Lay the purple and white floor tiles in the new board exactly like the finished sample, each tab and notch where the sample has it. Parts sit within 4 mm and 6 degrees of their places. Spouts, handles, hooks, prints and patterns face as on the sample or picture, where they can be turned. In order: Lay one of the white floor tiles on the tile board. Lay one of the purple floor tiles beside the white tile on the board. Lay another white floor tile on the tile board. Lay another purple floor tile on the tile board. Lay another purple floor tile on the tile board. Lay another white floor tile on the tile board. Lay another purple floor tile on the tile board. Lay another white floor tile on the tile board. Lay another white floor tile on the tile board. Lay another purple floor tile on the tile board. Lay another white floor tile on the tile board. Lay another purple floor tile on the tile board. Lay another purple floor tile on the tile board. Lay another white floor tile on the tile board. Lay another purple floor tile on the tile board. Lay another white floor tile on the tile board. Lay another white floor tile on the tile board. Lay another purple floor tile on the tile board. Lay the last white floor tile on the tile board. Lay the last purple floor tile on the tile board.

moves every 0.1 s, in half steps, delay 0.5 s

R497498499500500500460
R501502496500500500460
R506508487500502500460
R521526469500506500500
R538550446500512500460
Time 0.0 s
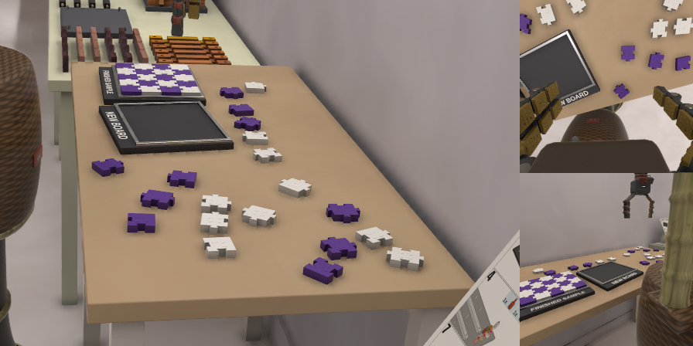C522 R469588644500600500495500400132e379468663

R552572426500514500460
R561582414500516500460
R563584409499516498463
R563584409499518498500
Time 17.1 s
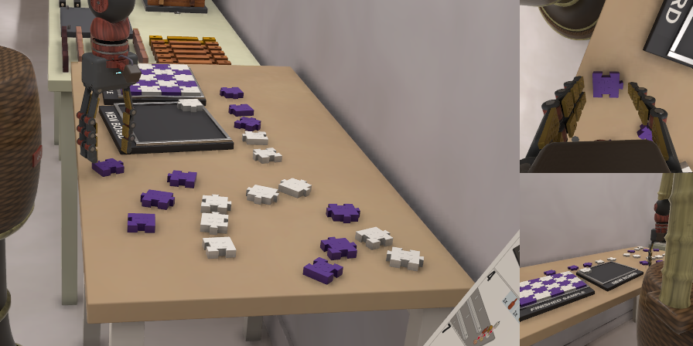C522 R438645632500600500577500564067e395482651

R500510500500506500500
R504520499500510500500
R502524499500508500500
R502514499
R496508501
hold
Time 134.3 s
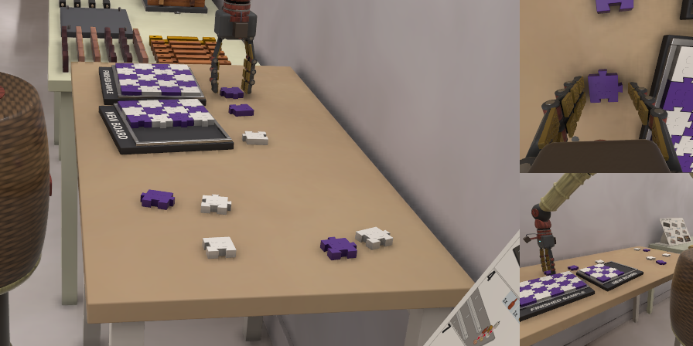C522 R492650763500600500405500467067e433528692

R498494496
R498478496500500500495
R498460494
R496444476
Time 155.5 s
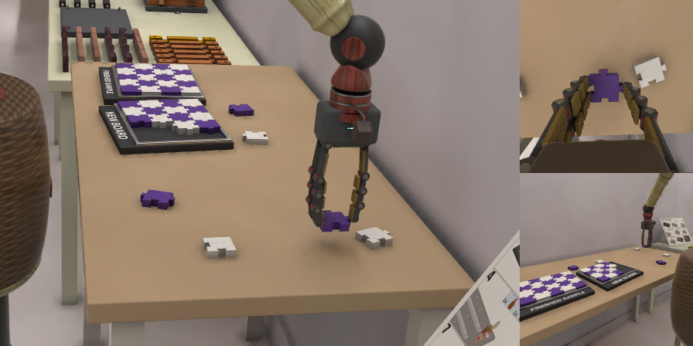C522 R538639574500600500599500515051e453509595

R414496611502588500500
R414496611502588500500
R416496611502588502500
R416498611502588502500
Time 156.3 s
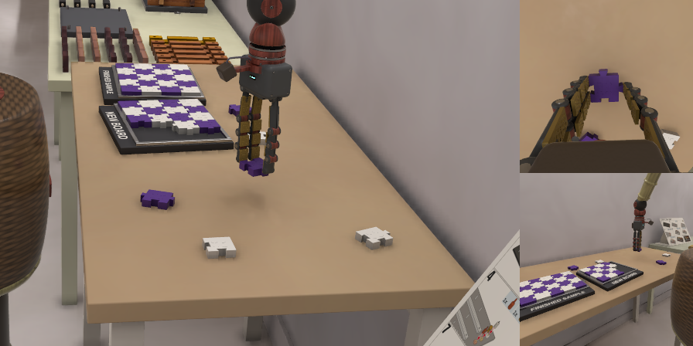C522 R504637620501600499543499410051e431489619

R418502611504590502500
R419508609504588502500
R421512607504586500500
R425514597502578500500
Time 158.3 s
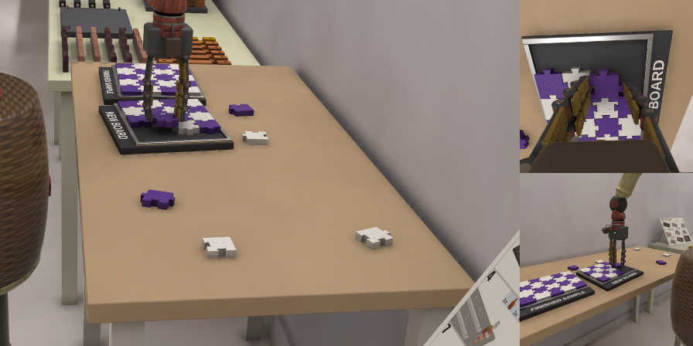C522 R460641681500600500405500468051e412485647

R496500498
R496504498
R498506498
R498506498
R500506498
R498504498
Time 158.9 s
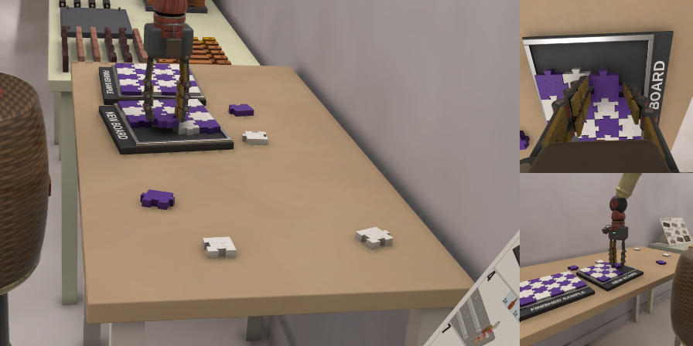C522 R460642681500600500405500467051e412485647

hold
hold
hold
R500496498500500500510
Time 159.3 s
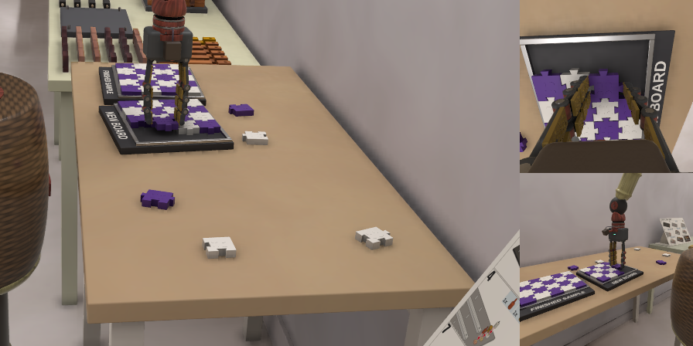C522 R459644681500600500405500468051e413486648

R500496496
hold
hold
hold
hold
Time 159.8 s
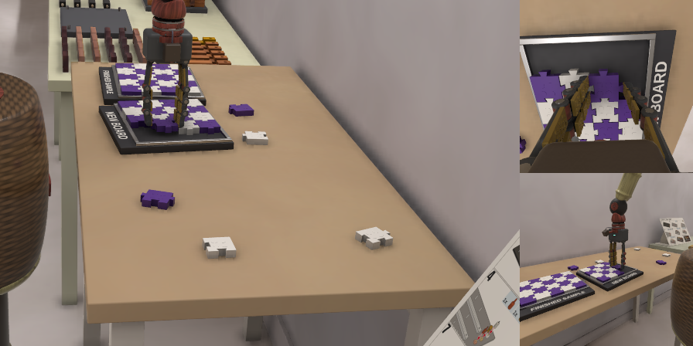C522 R459644681500600500405500467051e414487648

hold
hold
R500492498
R502484498
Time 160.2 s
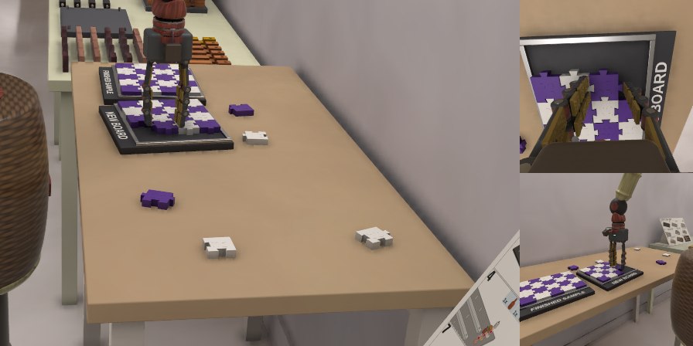C522 R460644681500600500405500467056e414487648

R516474500500488498500
R536470502500470500500
R564472507500448500500
R588480509500430500500
R602490511500418500500
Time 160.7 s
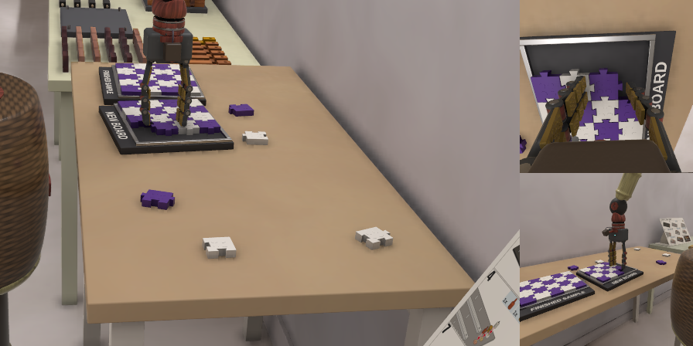C522 R460644681500600500405500467061e413486648

R606498511500416500500
R604508511500414500500
R604518511500414498500
R598526511500418498500
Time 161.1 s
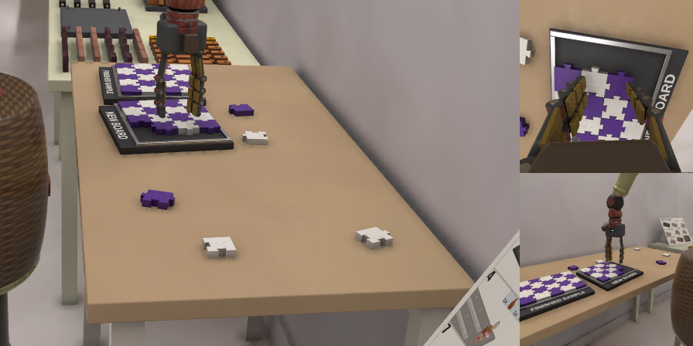C522 R471638682500600500420500439061e417487647

R588530509502426498500
R568526507502442498500
R544518503502462498500
R522508500500480496500
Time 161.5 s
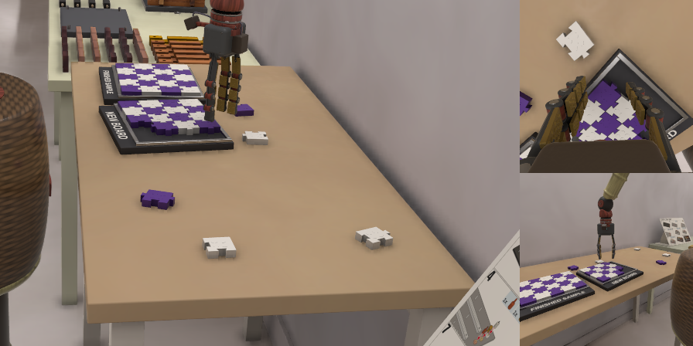C522 R493640685499600500468499405061e430494650

R506502500
R498498500500498498500
R498496498
hold
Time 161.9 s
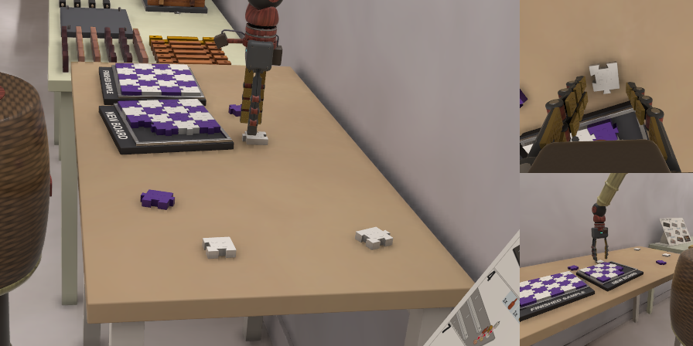C522 R507646687499600500508500400061e440503652

hold
hold
R498504498
R500512498
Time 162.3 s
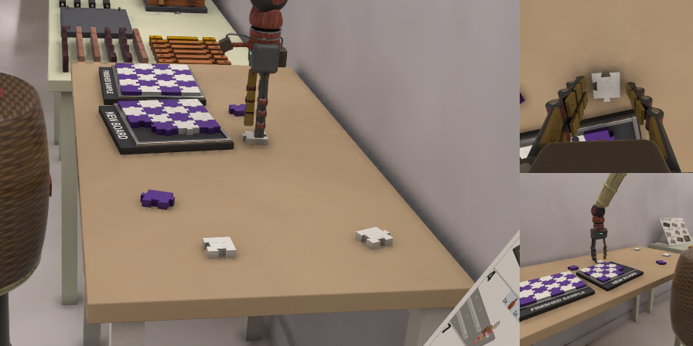C522 R508646687500600500512500401061e440504653

R500514498
R500510498
hold
hold
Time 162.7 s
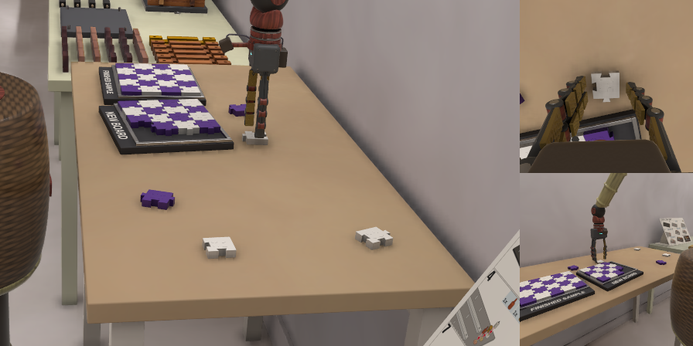C522 R508647687500600500512500401061e441504653

hold
hold
hold
R500498498500500500479
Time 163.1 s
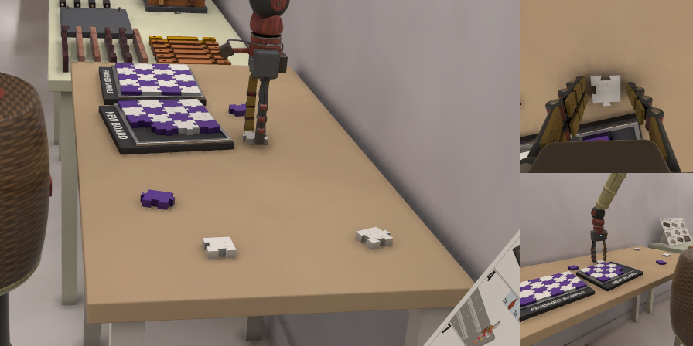C522 R509650687500600500512500401061e442506653

hold
R498496498
hold
hold
hold
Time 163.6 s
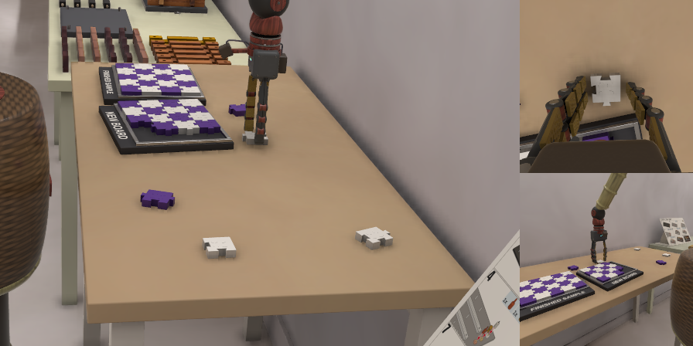C522 R509650687500600500512500401061e442506653

hold
hold
hold
R498498496500500500495
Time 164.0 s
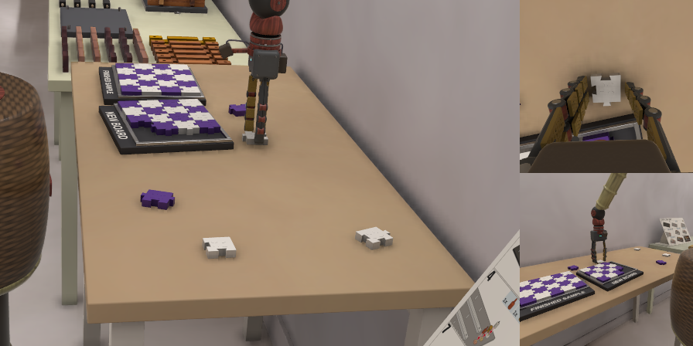C522 R509650687500600500512500401054e442506653

R498488496
R498470496
R488452496502508500500
R466444494502522500500
R432448487500542500500
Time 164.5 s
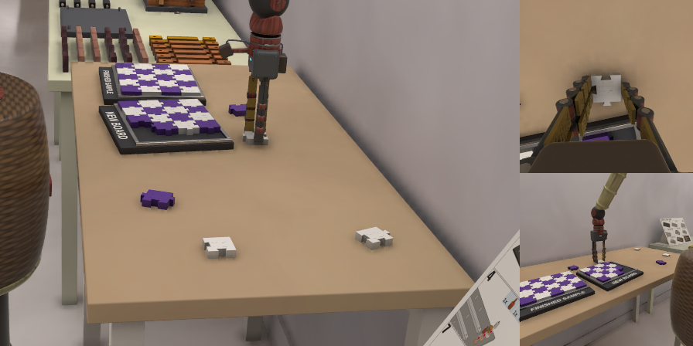C522 R509650687500600500512500401044e442506653

R398456483500566500500
R374472476500582502500
R364490474500588502500
R362502474500590502500
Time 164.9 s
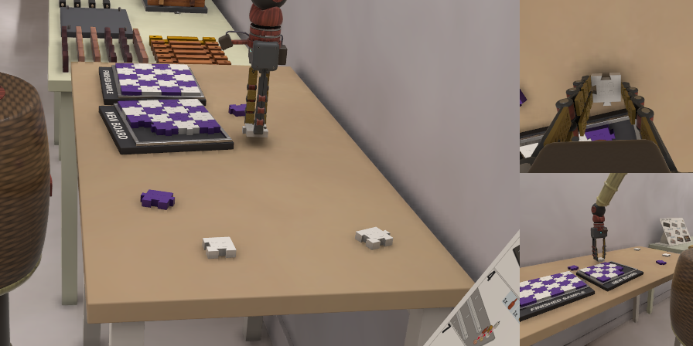C522 R507644687500600500509500400044e440503652

R362510476500592502500
R370512476500588502500
R382514478500578502500
R408512483500560502500
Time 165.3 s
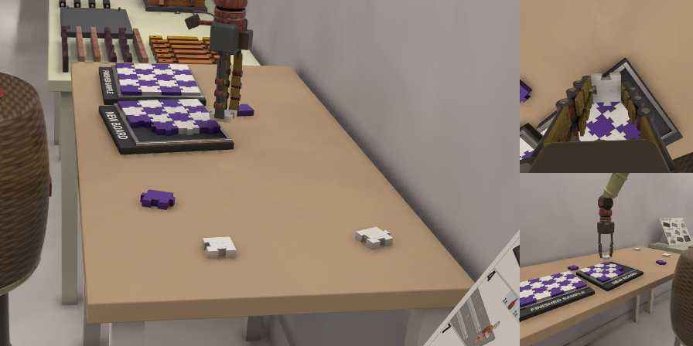C522 R487637684501600500463501407044e426491648

R440508487500540502500
R470502494502522502500
R488500496
hold
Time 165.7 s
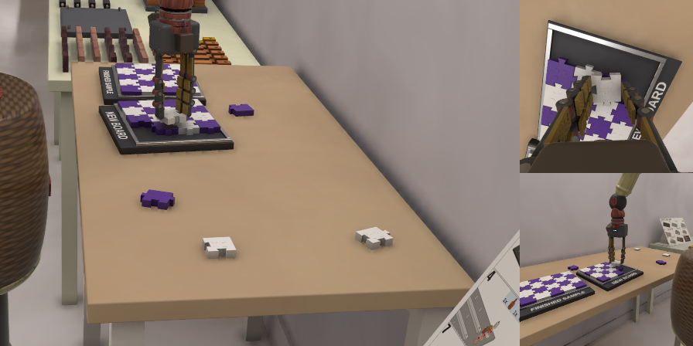C522 R460639679501600500416501445044e412484645

R500496498500500500500
hold
hold
R498498498
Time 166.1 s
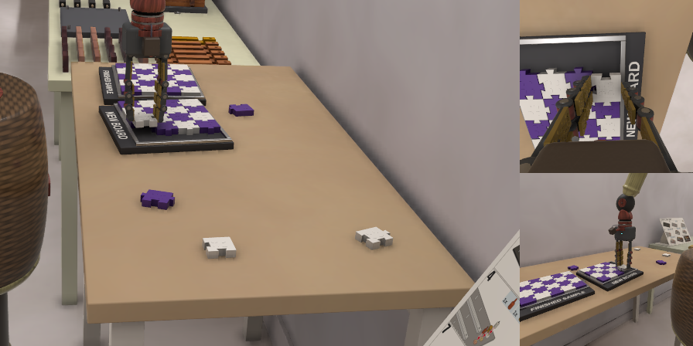C522 R449641677500600500405500468044e406483644

hold
R498500496500502500500
R498504496
R498508496
R500508498
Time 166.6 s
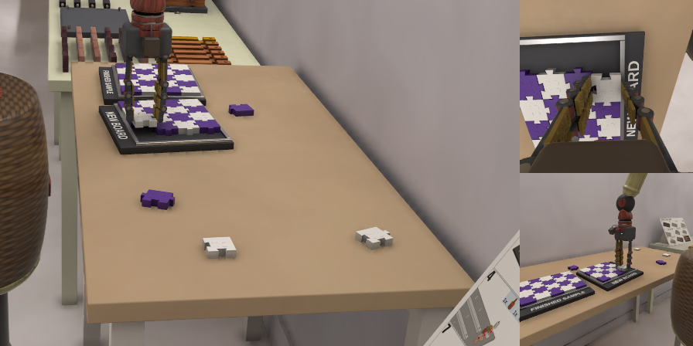C522 R449641677500600500405500468044e406483644

R500506498
R500504498
R498500498
hold
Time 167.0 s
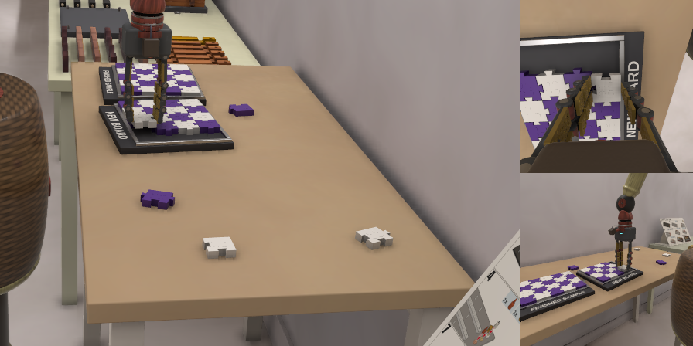C522 R449642677500600500405500469044e407483645

hold
hold
R500496498500500500516
hold
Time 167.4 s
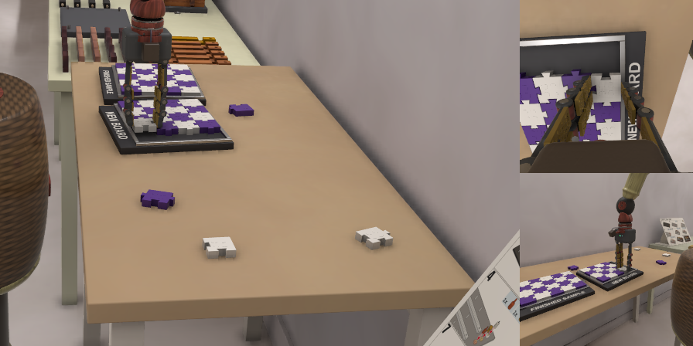C522 R449644677500600500405500469044e408484646

hold
hold
hold
hold
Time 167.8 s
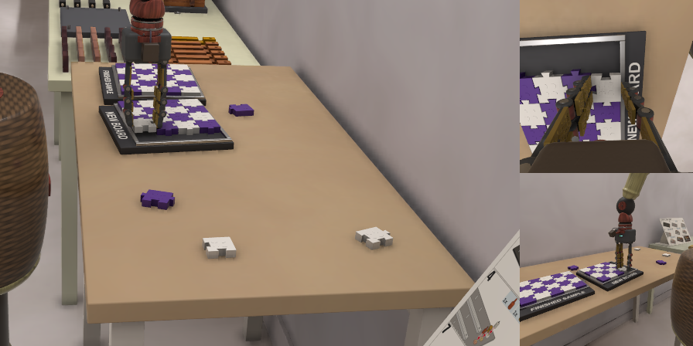C522 R449644677500600500405500469044e408484646

hold
hold
hold
R500488496
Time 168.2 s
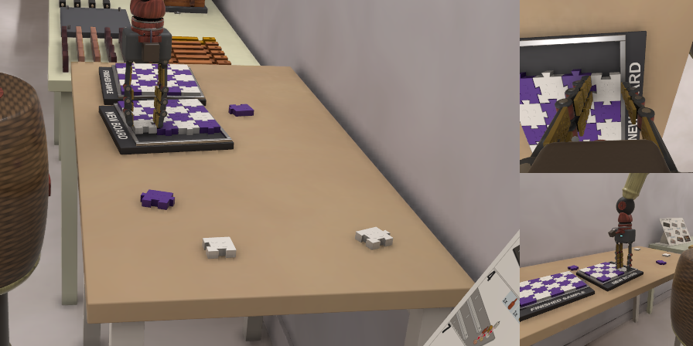C522 R450644677500600500405500469048e408484646

R502478490500496500500
R510472468500488500500
R519472440500478500500
R531476408500468500500
R540480389500460500500
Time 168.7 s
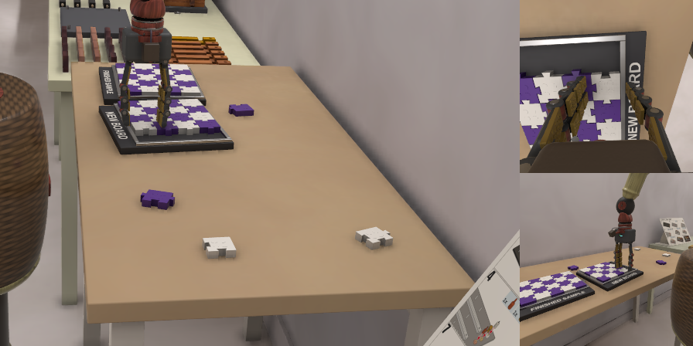C522 R449644677500600500405500469060e408484645

R546488377500456500500
R546494375498454500500
R546498375498454500500
R546498377498454498500
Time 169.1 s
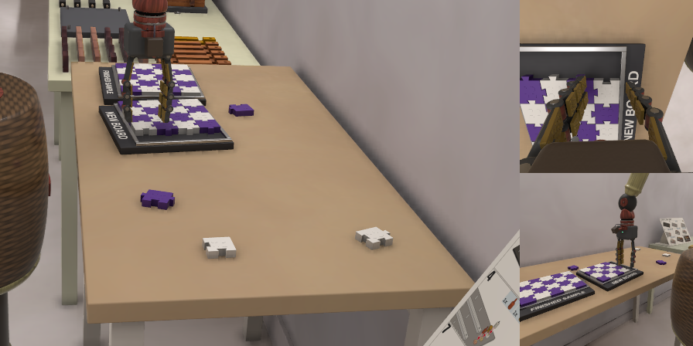C522 R452639670500600500409500459060e406481638

R546498377498454498500
R544498375496454498500
R546498375496454500500
R546498375498454500500
